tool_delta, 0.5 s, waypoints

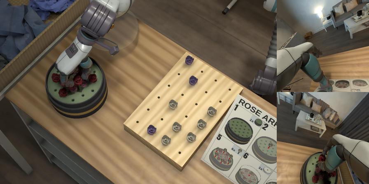R -232 1241 685, 1 100 0, -88 1 -48, 15, tips 22 34 153, 23 82 154, 9 56 79. L 387 1146 290, 0 100 0, 30 0 95, 119, tips 21 13 152, 30 -130 154, 6 -130 154. Camera 1441, -2 89 45, 100 3 0

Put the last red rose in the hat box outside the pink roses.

R499502507499500501485t501509498i501491498m500500500 L500500500500500500500
